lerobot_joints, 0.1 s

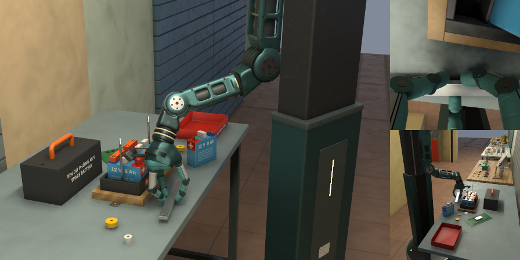R joints -68 -7 83 30 -50 136, 138 277 803, -8 -7 -99, 17 -98 5, 24, tips 0 -18 151, 15 9 150, -22 13 153. Torso joints 841. Base. Camera -842 1039 1450, 71 -62 -35, -66 -75 0
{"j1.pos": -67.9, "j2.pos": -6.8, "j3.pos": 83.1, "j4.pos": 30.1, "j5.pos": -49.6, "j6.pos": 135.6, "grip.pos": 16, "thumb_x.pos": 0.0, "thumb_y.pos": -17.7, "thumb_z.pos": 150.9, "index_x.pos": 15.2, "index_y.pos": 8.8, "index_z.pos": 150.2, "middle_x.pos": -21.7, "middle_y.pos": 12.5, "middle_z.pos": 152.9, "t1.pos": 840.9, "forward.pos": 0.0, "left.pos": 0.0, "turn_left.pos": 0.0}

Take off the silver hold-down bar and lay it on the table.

{"j1.pos": -67.9, "j2.pos": -6.4, "j3.pos": 80.7, "j4.pos": 31.3, "j5.pos": -47.8, "j6.pos": 134.1, "grip.pos": 6, "thumb_x.pos": 0.0, "thumb_y.pos": -12.9, "thumb_z.pos": 149.0, "index_x.pos": 9.3, "index_y.pos": 5.4, "index_z.pos": 147.6, "middle_x.pos": -7.6, "middle_y.pos": 4.5, "middle_z.pos": 146.9, "t1.pos": 841.0, "forward.pos": -0.1, "left.pos": 0.0, "turn_left.pos": 0.0}
